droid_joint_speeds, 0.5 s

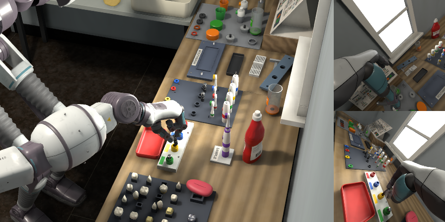R joints 108 46 -89 124 47 -41 27, 635 40 79, 19 17 -97, 45 86 24, 0, tips 22 43 153, 25 69 154, 9 56 79. L joints 20 66 56 113 77 -97 3, 513 652 318, 0 0 -100, -100 0 0, 119, tips 21 13 152, 30 -130 154, 6 -130 154. Torso joints 291. Camera 1278 -934 1269, -41 60 -68, 83 55 -2

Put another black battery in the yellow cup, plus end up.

[-0.03, 0.00, 0.00, -0.01, -0.04, 0.01, 0.00, 1.00, 0.000, 0.000, 0.000, 0.000, 0.000, 0.000, 0.000, 0.000, 0.000, 0.00, 0.00, 0.00, 0.00, 0.00, 0.00, 0.00, 0.00, 0.000, 0.000, 0.000, 0.000, 0.000, 0.000, 0.000, 0.000, 0.000, 0.000]
